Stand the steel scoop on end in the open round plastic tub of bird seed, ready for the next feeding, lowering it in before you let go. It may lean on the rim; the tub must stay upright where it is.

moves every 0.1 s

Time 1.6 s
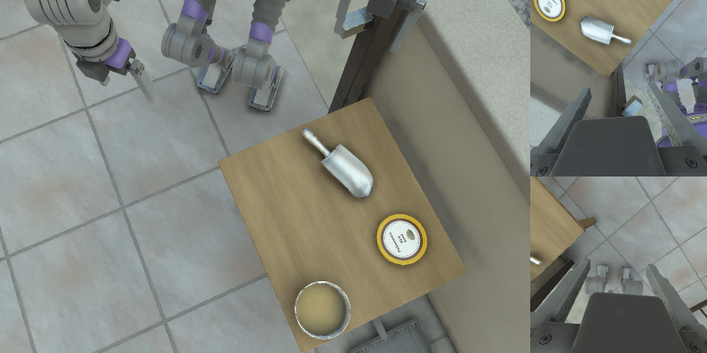C575 R442668334500600500407500536080e440569432 L541645346500600500407500535080e517560445

hold
L500504499500498500500
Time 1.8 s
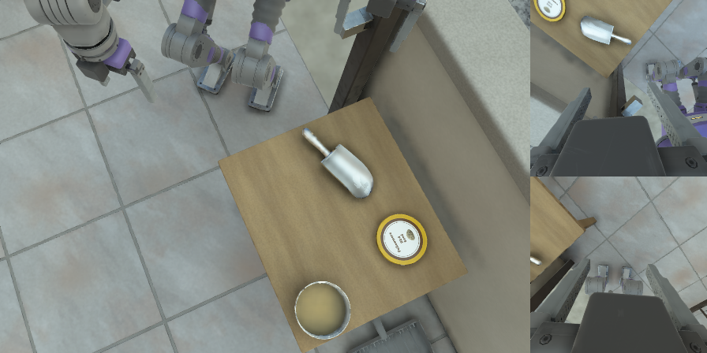C575 R442668334500600500407500536080e440569432 L541646346500600500406500535080e517560445

L499510497500496499500
L497520493499492498500
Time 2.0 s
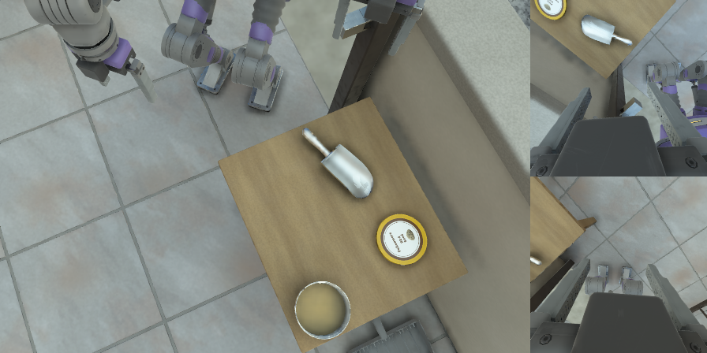C575 R442668334500600500407500536080e440569432 L541649345501600500405501531080e518560444

L495530490499488497500
L495538489499485497500
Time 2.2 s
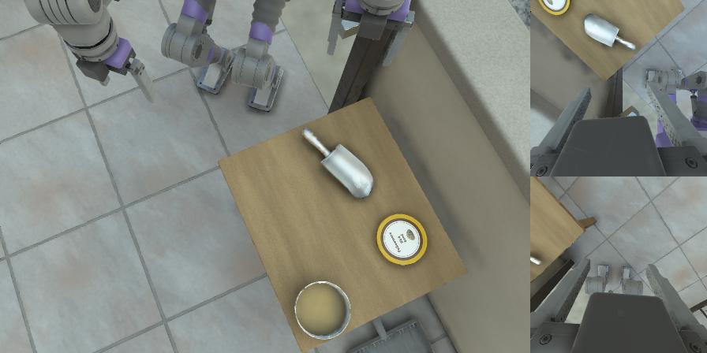C575 R442668335500600500407500536080e440569432 L540656343504600499402504521080e519559440

L495543488498483497500
L494545488498482497500
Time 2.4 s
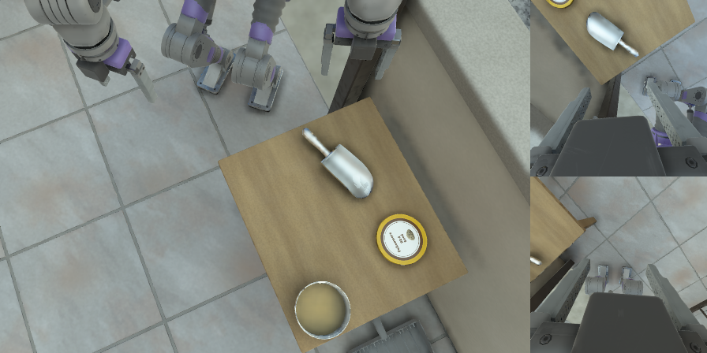C575 R442668334500600500407500536080e440569432 L539666340506600498400506508080e520559435

L494545489498482496491
L495545489498482496500
